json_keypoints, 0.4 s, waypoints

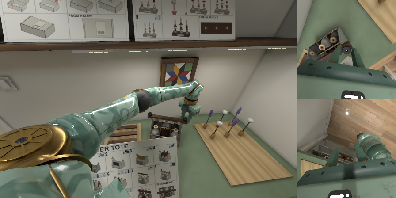R 312 -454 1041, 1 -2 -100, -100 8 -1, 48. L 608 202 1006, 0 0 -100, -26 -97 0, 34. Base. Head 42 34. Camera 109 59 1465, 62 56 -56, 67 -74 0
{"right": {"points": [311.6, -450.9, 1160.6, 346.5, -456.6, 1041.0, 278.4, -451.1, 1040.3]}, "left": {"points": [607.9, 201.8, 1125.8, 600.6, 175.7, 1005.8, 614.7, 227.7, 1005.8]}, "base": [0.0, 0.0, 0.000], "head": [0.734, 0.594]}

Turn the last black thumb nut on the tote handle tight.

{"right": {"points": [311.3, -450.7, 1160.8, 346.5, -456.4, 1041.1, 277.9, -450.8, 1040.5]}, "left": {"points": [607.7, 202.3, 1125.1, 599.1, 196.7, 1005.1, 615.6, 208.0, 1005.1]}}
